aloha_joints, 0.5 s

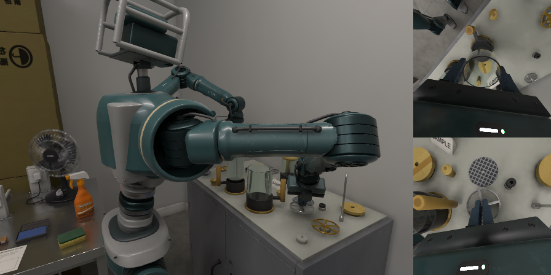R joints 98 48 -123 104 -101 30 15, 516 -162 58, 37 38 -85, 72 -69 0, 4. L joints 123 28 -124 109 -66 67 10, 418 110 179, 0 0 -100, 84 55 0, 72. Torso joints 483. Base. Camera -146 -695 487, 46 86 -23, 88 -48 -2
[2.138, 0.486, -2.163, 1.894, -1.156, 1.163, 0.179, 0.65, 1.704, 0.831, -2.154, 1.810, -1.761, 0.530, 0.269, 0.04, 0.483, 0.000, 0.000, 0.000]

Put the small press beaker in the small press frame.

[2.123, 0.482, -2.170, 1.895, -1.171, 1.148, 0.186, 0.56, 1.672, 0.822, -2.156, 1.789, -1.784, 0.510, 0.276, 0.00, 0.483, 0.000, 0.000, 0.000]
